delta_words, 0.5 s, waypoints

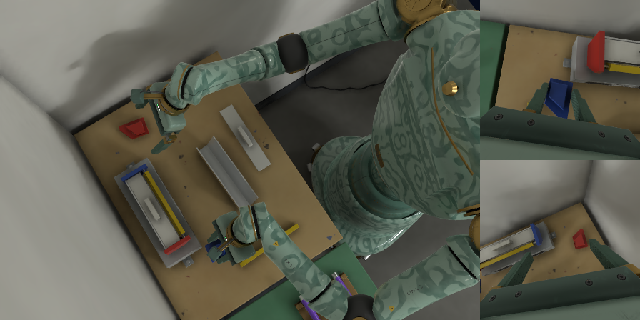R -227 1180 353, -54 82 -21, -36 0 93, 110. L -65 1280 70, -43 87 -22, -43 2 90, 45. Base. Camera 2206, -1 97 22, 100 1 0

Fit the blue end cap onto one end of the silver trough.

R right 0 L left 4 away 42 tipaway 3 cw 38 tipright 1 close 5 B500500500
